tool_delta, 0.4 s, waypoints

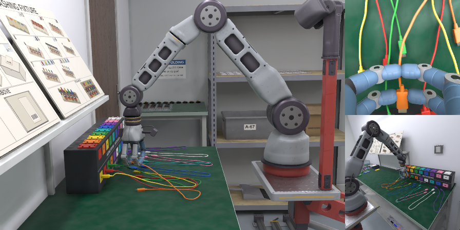R -146 419 1391, 0 100 -1, -24 -1 -97, 0, tips 19 -7 131, 18 5 131, -18 13 130, -18 -15 130. Base. Camera 476, 0 17 99, 100 2 0

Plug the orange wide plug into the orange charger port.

R466416502501499478500t500518486i500472476m500475481r500526482 B500500500
